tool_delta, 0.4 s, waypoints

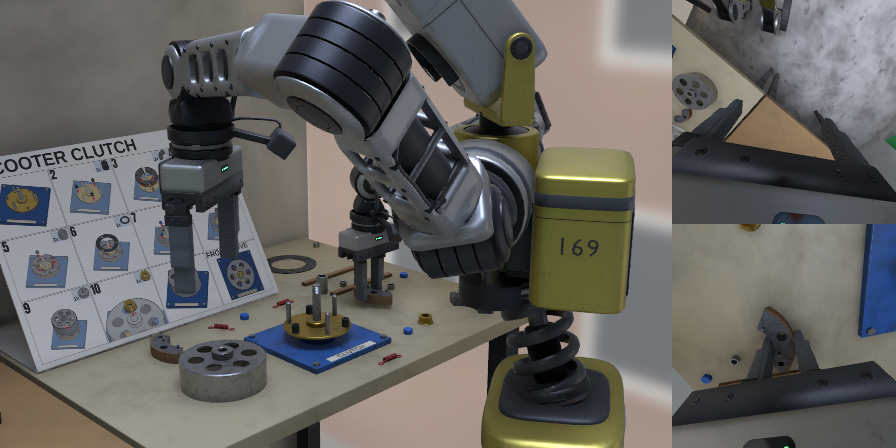R 53 594 1608, 0 100 0, -72 0 -70, 28. L -142 322 964, 0 100 0, -27 0 -96, 110. Base. Camera 618, 0 28 96, 100 1 0

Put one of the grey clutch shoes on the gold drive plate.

R512555440500500506472 L500500500 B500500500
